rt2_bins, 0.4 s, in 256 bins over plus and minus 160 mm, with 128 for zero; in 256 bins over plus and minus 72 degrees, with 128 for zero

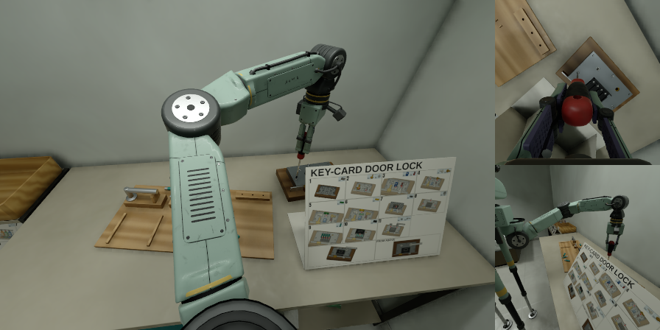R 737 -253 986, 0 0 -100, 76 -65 0, 30. Base. Camera 239 -9 1355, 74 -8 -66, -10 -99 0

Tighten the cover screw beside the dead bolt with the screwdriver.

0 129 127 124 128 128 184 210 128 128 128
